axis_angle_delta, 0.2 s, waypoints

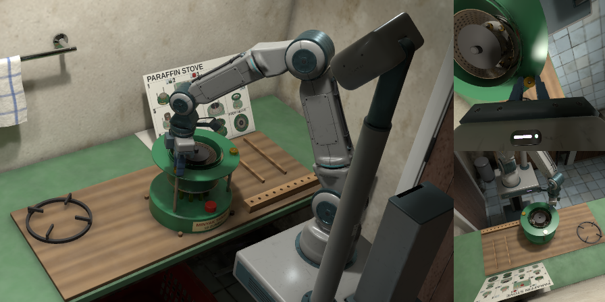R 448 224 243, 0 1 -100, -94 35 0, 23. Base. Camera -630 977 1253, 62 -53 -58, -58 -81 12

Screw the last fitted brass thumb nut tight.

position: 0.2 -0.1 0.0; rotation: -0.03 0.14 0.99 0.7; gripper: 3.2
base: 0.0 0.0 0.0
